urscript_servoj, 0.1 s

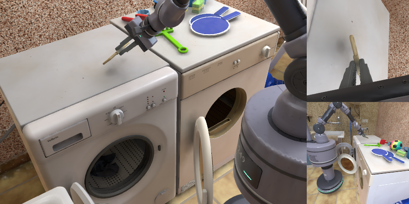R joints 54 36 105 115 19 -46, 459 -486 929, 61 -44 -66, 51 -41 75, 11. Torso joints 64. Camera 519 522 1481, -13 -77 -63, -98 20 -4
servoj([0.9453, 0.6236, 1.8350, 2.0110, 0.3283, -0.8062])
rq_move(229)
set_torso([0.064])

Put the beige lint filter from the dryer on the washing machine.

servoj([0.9386, 0.6889, 1.7903, 2.1244, 0.3463, -0.9566])
rq_move(255)
